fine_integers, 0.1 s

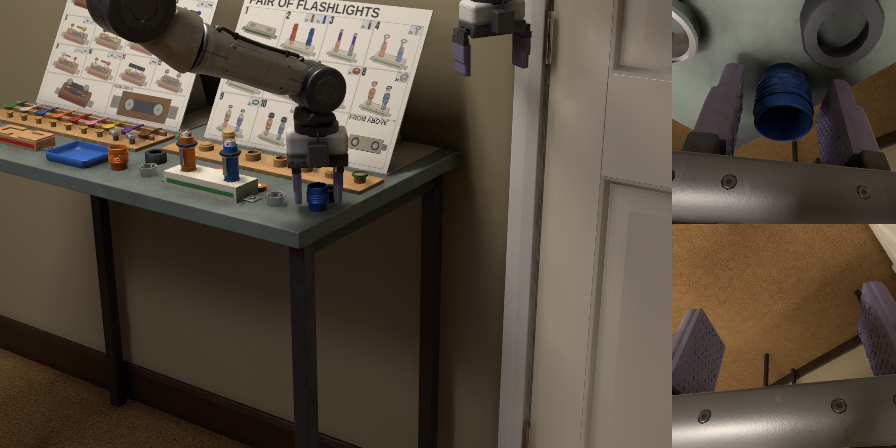R 103 -250 207, 0 -3 -100, 4 -100 3, 94. L 81 58 27, 0 0 -100, -25 -97 0, 51. Base. Camera -1505 541 609, 89 -29 -36, -31 -95 -1
10321,-24993,20676,31077,605,4,9400,8110,5799,2734,-31155,3942,1,5105,0,0,0

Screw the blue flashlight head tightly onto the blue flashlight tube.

10320,-24991,20678,31077,606,4,9400,8099,5808,2750,-31157,3940,5,1139,-7,-4,0
